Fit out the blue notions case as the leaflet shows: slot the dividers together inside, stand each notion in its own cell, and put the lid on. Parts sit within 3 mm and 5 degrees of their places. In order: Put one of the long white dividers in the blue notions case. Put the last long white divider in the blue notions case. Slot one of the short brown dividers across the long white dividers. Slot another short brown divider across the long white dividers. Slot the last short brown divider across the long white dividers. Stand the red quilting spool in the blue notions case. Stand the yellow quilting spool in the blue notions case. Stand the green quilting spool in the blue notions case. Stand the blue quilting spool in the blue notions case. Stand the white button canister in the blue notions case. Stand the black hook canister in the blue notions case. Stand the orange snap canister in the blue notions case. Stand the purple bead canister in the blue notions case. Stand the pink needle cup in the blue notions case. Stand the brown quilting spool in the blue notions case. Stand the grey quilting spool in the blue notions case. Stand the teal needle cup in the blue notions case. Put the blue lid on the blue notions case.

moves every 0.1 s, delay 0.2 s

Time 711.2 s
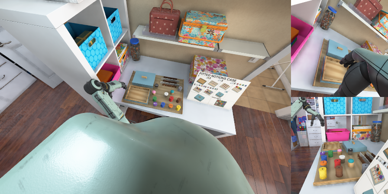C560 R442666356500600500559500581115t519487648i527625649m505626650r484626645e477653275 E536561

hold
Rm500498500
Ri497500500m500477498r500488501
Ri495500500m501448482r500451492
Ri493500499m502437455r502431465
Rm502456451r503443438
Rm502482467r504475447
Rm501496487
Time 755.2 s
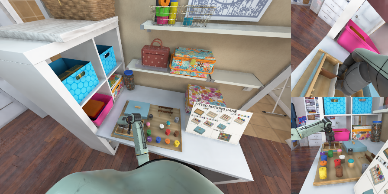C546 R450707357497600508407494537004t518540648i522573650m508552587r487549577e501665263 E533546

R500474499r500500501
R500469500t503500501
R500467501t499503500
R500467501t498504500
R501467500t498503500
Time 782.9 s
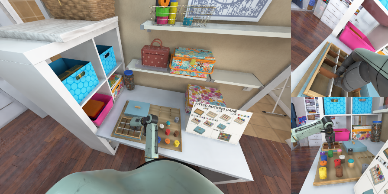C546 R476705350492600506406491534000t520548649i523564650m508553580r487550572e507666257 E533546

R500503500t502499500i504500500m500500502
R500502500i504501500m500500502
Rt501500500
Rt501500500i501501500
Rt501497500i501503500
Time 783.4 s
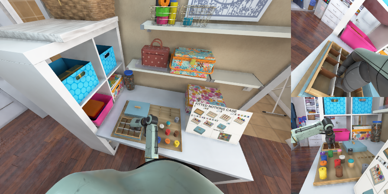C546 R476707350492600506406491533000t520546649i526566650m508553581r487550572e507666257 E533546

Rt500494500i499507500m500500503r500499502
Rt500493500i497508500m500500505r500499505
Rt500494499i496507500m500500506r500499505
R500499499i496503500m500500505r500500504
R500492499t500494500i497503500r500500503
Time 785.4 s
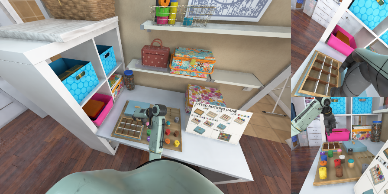C546 R492670349494600506415492551033t520520648i519592650m508552590r487549580e512664265 E533546

R550501497498518498500
R551501497498518498500
R551501497498518498500
R551500497498518498500
R551500497498519498500
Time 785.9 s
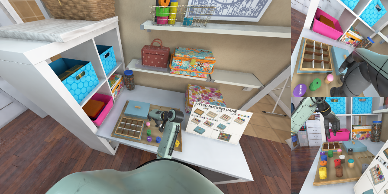C546 R520670347497600504437495577033t520520648i519592650m508552590r487549580e517665261 E533546

R550502497498518498500
R543510497498515498500
R534519498498512498500
R519527499499507499500
R506531500
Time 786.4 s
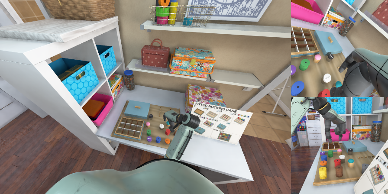C546 R546673345499600501464499593033t520520648i519592650m508552590r487549580e521664260 E533546

R501534500
R499533500
R499527500
R500520499
R500511500
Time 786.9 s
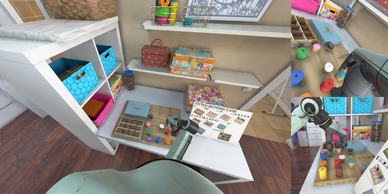C546 R549690345499600500468500595033t520520648i519592650m508552590r487549580e516666254 E533546

hold
hold
hold
R500507500500500499500
R499515501t500502500i500497500
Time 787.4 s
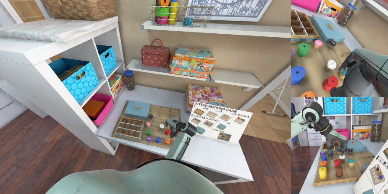C546 R549694345500600500468500595033t520520648i519592650m508552590r487549580e516666253 E533546

R499519501t500505500i500494500
R500518500
R500514500t500504500i501494500
R500509500t500503500i501494500
Rt500503500i501494500
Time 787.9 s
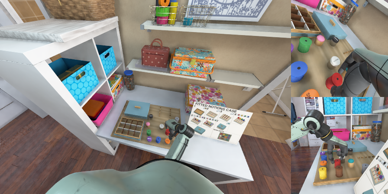C546 R549703345500600500468500595025t520525648i520586650m508552589r487549580e514666251 E533546

Rt499504500i500494500
Rt500501500i500498500
Rt500504499i500495498m500500499r500500499
Rt501508498i501491497m500499496r500500496
Rt501510498i501490497
R500499500t501511498i501491498m500500496r500500496
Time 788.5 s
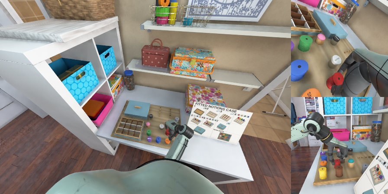C546 R549704345500600500468500595021t519526649i520581650m508552589r487549579e514667251 E533546

R500491500m500500496r500500497
R499482500m500500496r500500497
R494472502m500500496r500501497
R487466504
R475470507m500500496r500501497
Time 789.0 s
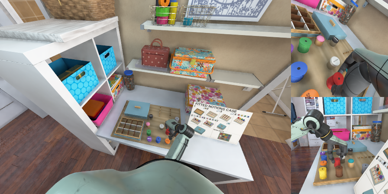C546 R549698345501600500468500595020t520527648i520580650m508552582r487549573e515666252 E533546

R463479511499499500500
R455488513499498500500m500501497r500501497
R451494514500498501500
R449498514
R449499514501498501500m500501499r500501499
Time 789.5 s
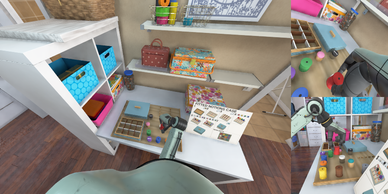C546 R530686350501600499466501594020t520527648i520580650m508553577r487551568e512666254 E533546

R449500514
R449500515501498501500
R449500515500498501500
R449500515500498501500
R449500514
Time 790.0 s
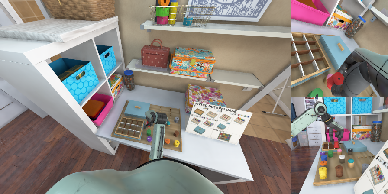C546 R502686358501600500464501593021t520527648i520580650m508554576r487552567e508666257 E533546

R449500515501499501500
R448500515501498501500
R449500515
R450501514501498501500
R452502514
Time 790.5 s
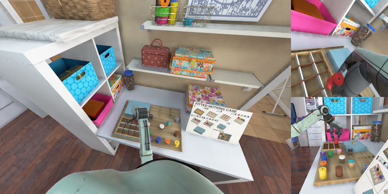C546 R473686366501600499461501592021t520527648i520580650m508554576r487552567e501664265 E533546

R456504513500498501500
R461507511
R474512508
R488514504
R497510501
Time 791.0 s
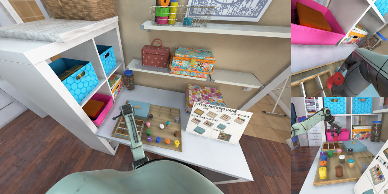C546 R448688373500600499458501591021t520527648i520580650m508554576r487552567e494661273 E533546

hold
hold
hold
R500506500501500500500
R500512500
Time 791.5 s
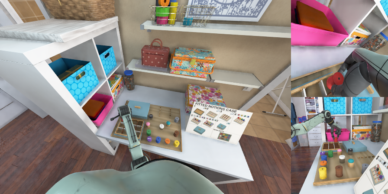C546 R447692374500600499458501591021t520527648i520580650m508554576r487552567e494661273 E533546

R500517499
R500517500t501507499i501493499
R500514500t500502500i500498500
R500510500t500499500i500500499
R501506500i500500499
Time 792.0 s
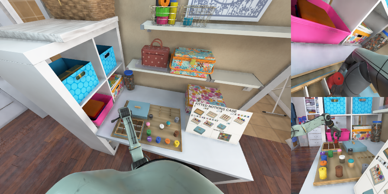C546 R447699374500600500458500591021t520527648i520581650m508554576r487552567e495662271 E533546

Rt500499500i500501500
hold
R500500499t500497500i500503500
Rt500494500i500508500m500499504r500499503
Rt500494500m500499507r500499506
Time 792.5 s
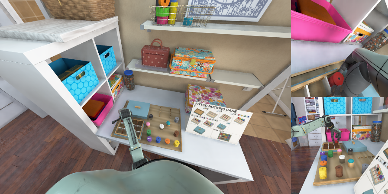C546 R447701374500600500458500591024t519525648i520583650m508554576r487552567e495662270 E533546

R500500500t500497500m500500507r500499506
R500499500i499502500m500500507r500499507
R501492500t500501500m499500507r500499506
R504484498i500501500r500498505
R516482493
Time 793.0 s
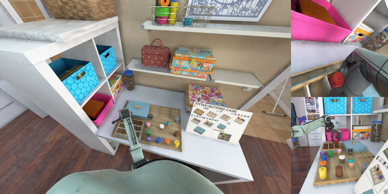C546 R447701374500600500458500591033t519520648i519591650m508553585r487550576e495662270 E533546

R529485487500501500500m500500501
R539490482500503500500
R544494480500503499500
R546498479499503499500
R548500479499503500500
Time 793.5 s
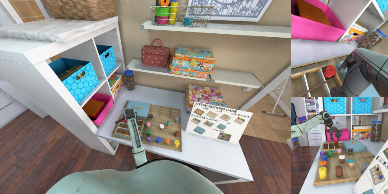C546 R461693367500600501461499592032t519521648i520592650m508552589r487548580e501665262 E533546

R548501478499503500500
R549501477499503499500
R550500478500503499500
R549500478500503499500
R549501478499503499500
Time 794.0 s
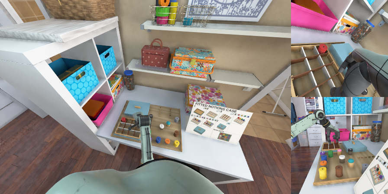C546 R487693355500600501466499594032t519521648i520592650m508552589r487548580e506667247 E533546

R549501478499503499500
R549501478499503499500
R549501478499503499500
R549500479499503499500
R549501478499503499500
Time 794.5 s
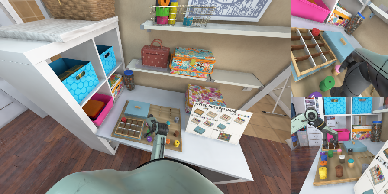C546 R514693343500600501471499596032t519521648i520592650m508552589r487548580e505667238 E533546

R550501478499503499500
R550500478499503499500
R549500478499503499500
R548501478499503499500
R545501480499503499500
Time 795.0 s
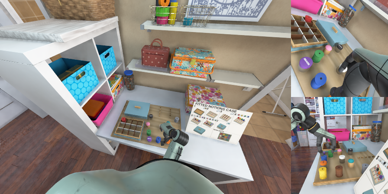C546 R541693331500600501476499597032t519521648i520592650m508552589r487548580e505667239 E533546

R541501482
R532503486499502499500
R521503491
R510502496
R503500499
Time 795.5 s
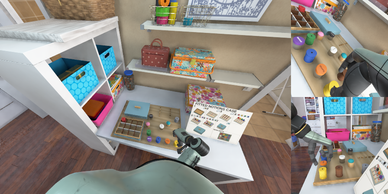C546 R561693322500600501480499598032t519521648i520592650m508552589r487548580e509667243 E533546

R501500500
hold
R500501500
R500508500499500501500
R499515501t500502500i500499500
R500519501t500505500i500496500
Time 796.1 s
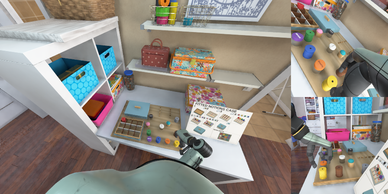C546 R564694320500600500480500598032t519521648i520592650m508552589r487548580e510667243 E533546

R500519500
R500514499t500504500i500496500
R499508499t500503500i500496500
R500504500t500503500i500496500
Rt500503500i500496500
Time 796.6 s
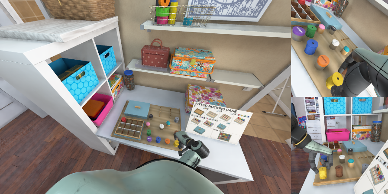C546 R563703321499600500480500598025t520526649i520588650m508552589r487548580e508667242 E533546

Rt500504500i500496500
Rt499500500i500496500
Rt500502499i500497499
Rt500506499i500494499m500500497r500501497
R499498500t501511498i501492498m500500496r500500496
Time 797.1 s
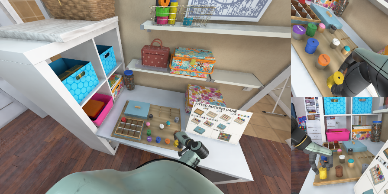C546 R564704321500600500480500598022t519527649i520583650m508552589r487548580e508667242 E533546

R499491500m500500496
R499483500t501510498i501490498m500500496r500500497
R496473502m500500496r500500497
R489467506m500500496r500500497
R478471512500499500500m500500496r500501497
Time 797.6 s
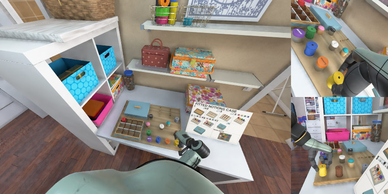C546 R563697321500600500480500598019t520529648i520583650m508553583r487548574e509667243 E533546

R467478516500497500500m500500496r500501497
R459487519500497500500
R456494522500497501500m500501497r500501497
R454498523500497501500
R453499523501497501500
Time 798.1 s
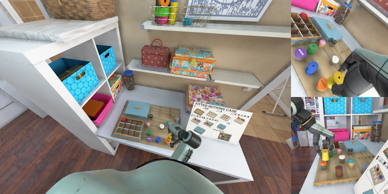C546 R544686330501600499476501597020t520529648i520583650m508553577r487550570e508667243 E533546

R453500523501496501500r500502499
R453500523501496501500
R453500523501497501500
R453500523501497501500
R453500523501497501500
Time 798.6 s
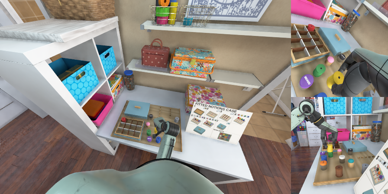C546 R518686343501600499470501596020t520529648i520583650m508554576r487552567e507667243 E533546

R453500523501497501500
R453500523501496501500
R453501523501496501500
R453500524501497501500
R453500524501497501500
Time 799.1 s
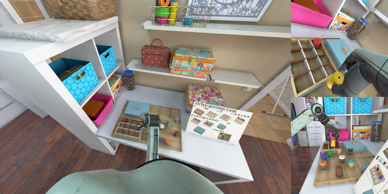C546 R492686355501600499464501593020t520529648i520583650m508554576r487552567e506667252 E533546

R454501523501497501500
R456502522501497500500
R459504520501497500500
R464508518500497501500
R477512512
